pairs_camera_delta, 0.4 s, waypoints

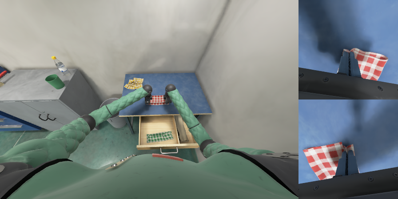R 179 30 1012, 0 57 82, 5 82 -56, 2. L -18 36 1008, 0 57 82, -4 -82 57, 2. Base. Camera 1655, 0 -58 -81

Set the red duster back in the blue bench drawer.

R: position x=+0 y=-48 z=-149 rotation rx=+18.3 ry=-0.6 rz=+0.5 grip=-1 | L: position x=+0 y=-46 z=-150 rotation rx=+18.4 ry=-0.7 rz=+0.1 grip=-1 | base forward=+0 left=+0 turn_left=+0.0
